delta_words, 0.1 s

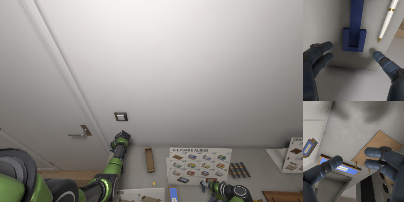R 344 935 145, -24 97 -8, 57 7 -82, 36, tips 0 -27 130, 12 26 130, -12 26 131. L -267 979 448, 0 100 3, -100 0 -9, 75, tips 0 46 145, 12 -46 147, -12 -46 147. Base. Camera 1043, 0 67 74, 100 0 0

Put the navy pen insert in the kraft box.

R right 0 open 1t500500500i500500500m500500500 L down 25 tipaway 0 close 9t500495501i500504500m500504500 B500500500
